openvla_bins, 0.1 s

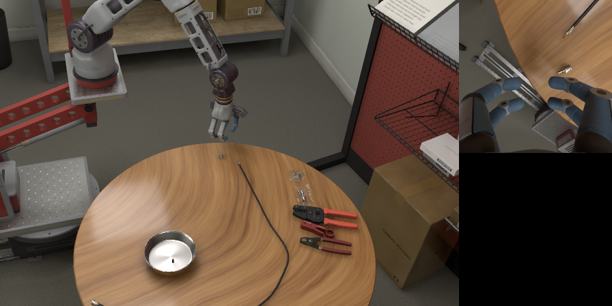R -18 -68 1899, 0 76 65, -47 57 -67, 39, tips 18 -28 131, 18 27 131, -18 27 131, -18 -27 131. Camera 1256, 5 -75 -66

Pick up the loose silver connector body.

128 128 128 128 128 128 77 128 128 128 128 128 128 128 128 128 128 128 128
